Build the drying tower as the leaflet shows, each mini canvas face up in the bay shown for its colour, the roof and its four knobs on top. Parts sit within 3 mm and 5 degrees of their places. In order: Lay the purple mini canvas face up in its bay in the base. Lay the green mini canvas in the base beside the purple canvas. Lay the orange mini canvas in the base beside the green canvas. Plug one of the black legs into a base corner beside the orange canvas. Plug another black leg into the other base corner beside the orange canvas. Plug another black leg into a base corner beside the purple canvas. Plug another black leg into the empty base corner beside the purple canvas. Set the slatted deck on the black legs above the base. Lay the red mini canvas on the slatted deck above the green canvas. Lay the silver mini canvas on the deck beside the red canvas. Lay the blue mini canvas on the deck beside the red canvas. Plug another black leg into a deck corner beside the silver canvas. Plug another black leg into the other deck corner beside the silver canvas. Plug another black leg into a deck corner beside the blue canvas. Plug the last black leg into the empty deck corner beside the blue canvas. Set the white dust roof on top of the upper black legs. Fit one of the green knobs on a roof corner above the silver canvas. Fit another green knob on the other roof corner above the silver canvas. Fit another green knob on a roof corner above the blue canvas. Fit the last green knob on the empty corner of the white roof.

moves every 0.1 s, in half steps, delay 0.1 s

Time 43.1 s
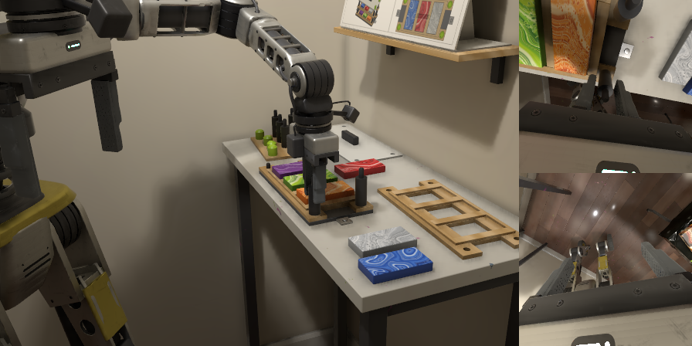C521 R454546371500600500463500407110e401502325 L520605479500600500532500405030e486527539

L500478500
L500464500
L500448500
L499438509
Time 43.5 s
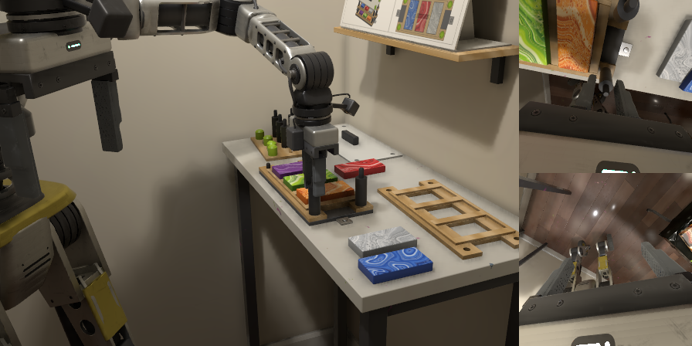C521 R454546371500600500463500407110e401502325 L520600479501600500531499405030e486526540

L497450537
L494472567
L492490588
L491498599500500500503
